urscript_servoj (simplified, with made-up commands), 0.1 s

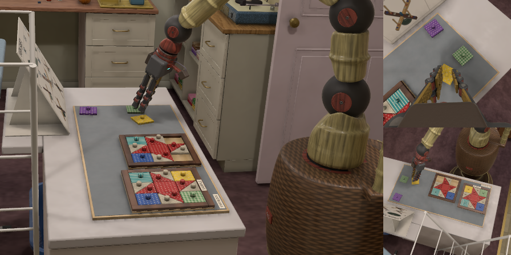R joints 31 6 33 97 -3 21 6, 559 -324 72, 31 -21 -93, -56 -83 0, 26. Torso joints 181. Camera 698 1558 795, -15 -91 -39, -99 12 8
servoj([0.5433, 0.1042, 0.5786, 1.6986, -0.0515, 0.3712, 0.1013])
rq_move(205)
set_torso([0.181])

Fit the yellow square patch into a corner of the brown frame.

servoj([0.5421, 0.1068, 0.5839, 1.7001, -0.0568, 0.3616, 0.1061])
